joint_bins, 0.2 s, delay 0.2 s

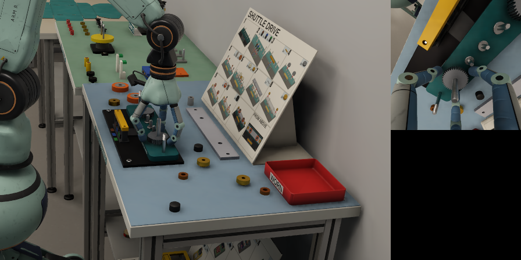R joints 24 -5 124 6 51 -34, 298 -129 39, -1 1 -100, 99 12 -1, 58, tips 0 -38 146, 31 18 146, -32 18 146. Torso joints 147. Base. Camera -41 -1401 639, 29 87 -40, 95 -29 8

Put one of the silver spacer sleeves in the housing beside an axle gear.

127 124 124 127 135 130 107 128 128 128 128 128 128 128 128 128 128 128 128 128
